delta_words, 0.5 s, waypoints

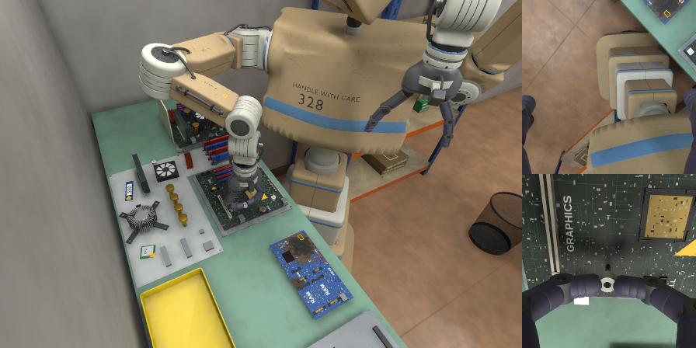R -23 688 552, 0 100 0, 88 0 47, 8, tips 0 -14 129, 0 11 130. L 307 367 490, 0 100 0, -96 0 29, 126, tips 0 75 146, 0 -74 147. Base. Camera 719, 2 71 71, 100 -3 0

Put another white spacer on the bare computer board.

R down 23 away 1 close 8t500503498i500493496 L right 0 B500500500
